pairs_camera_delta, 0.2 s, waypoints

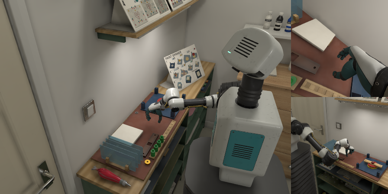R 54 140 1421, 0 85 53, -90 -23 37, 52, tips 15 13 124, 24 80 126, 6 80 125, -10 41 66, -21 39 59. Base. Camera 970, -1 -84 -54

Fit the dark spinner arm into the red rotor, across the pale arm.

position x=-1 y=+27 z=-30 rotation rx=+0.0 ry=-0.3 rz=-0.2 grip=+1 thumb thumb_x=+0 thumb_y=-1 thumb_z=+0 index index_x=+0 index_y=+0 index_z=+0 middle middle_x=+0 middle_y=+0 middle_z=+0 ring ring_x=+0 ring_y=+0 ring_z=+0 little little_x=+0 little_y=+0 little_z=+0 | base forward=+0 left=+0 turn_left=+0.0
